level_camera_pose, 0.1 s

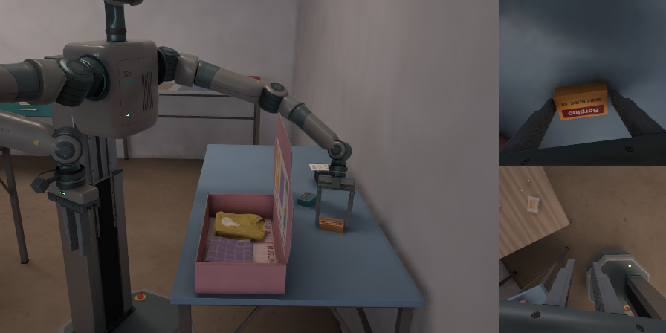R -394 560 932, 0 100 0, -84 0 55, 30. L 317 730 1430, -8 94 -33, 97 0 -23, 97. Base. Camera 752, 1 34 94, 100 -3 0
R401640483500600500416500555030 L579682608492594467597500477097 B500500500

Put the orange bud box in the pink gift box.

R402640483500600500416500555030 L579682607492594467597500477094
